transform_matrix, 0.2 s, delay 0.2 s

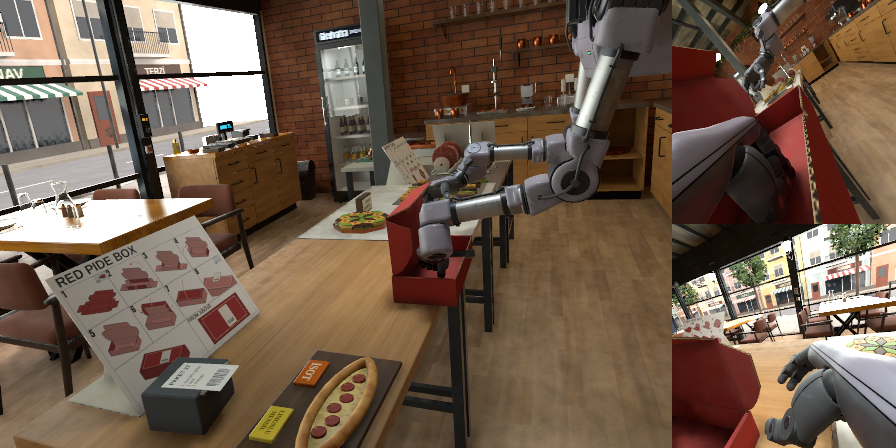R 494 -215 932, 15 75 -64, 99 -9 13, 45, tips 15 17 124, 23 77 125, 5 77 126, -11 40 66, -27 37 59. L 436 66 814, 7 -30 -95, -19 93 -31, 0, tips 22 -44 80, 21 -50 125, 5 -44 75, -11 -40 66, -27 -37 59. Base. Camera 254 1302 1339, 34 -90 -27, -94 -32 -11
right matrix: -0.039 0.988 0.150 0.494 0.654 -0.088 0.752 -0.215 0.756 0.127 -0.642 0.932; gripper: 0.045; thumb: 0.015 0.017 0.124; index: 0.023 0.077 0.125; middle: 0.005 0.077 0.126; ring: -0.011 0.040 0.066; little: -0.027 0.037 0.059
left matrix: -0.979 -0.193 0.065 0.436 -0.204 0.932 -0.301 0.066 -0.003 -0.308 -0.951 0.814; gripper: 0.000; thumb: 0.022 -0.044 0.080; index: 0.021 -0.050 0.125; middle: 0.005 -0.044 0.075; ring: -0.011 -0.040 0.066; little: -0.027 -0.037 0.059
base: 0.000 0.000 0.000

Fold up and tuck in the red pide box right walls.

right matrix: 0.167 0.931 0.325 0.511 0.535 -0.362 0.764 -0.220 0.828 0.046 -0.558 0.932; thumb: 0.015 0.016 0.124; ring: -0.011 0.040 0.065; little: -0.027 0.038 0.060
left matrix: -0.979 -0.195 0.061 0.429 -0.205 0.936 -0.286 0.065 -0.001 -0.293 -0.956 0.799; thumb: 0.021 -0.044 0.080; index: 0.022 -0.059 0.127; middle: 0.005 -0.044 0.074
